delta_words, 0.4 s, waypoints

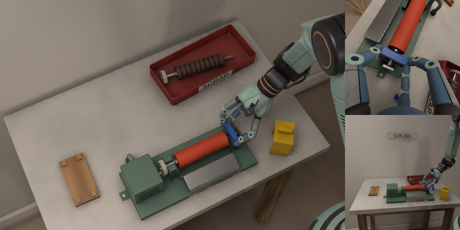R 139 1222 628, -58 75 -31, -47 0 88, 36, tips 0 -50 149, 5 13 143, -5 13 143. Base. Camera 2109, -1 88 48, 100 1 0

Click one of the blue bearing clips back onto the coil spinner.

R right 2 down 3 away 1 tipnear 2 tipleft 4 close 15t500549483i482476481m517476482 B500500500
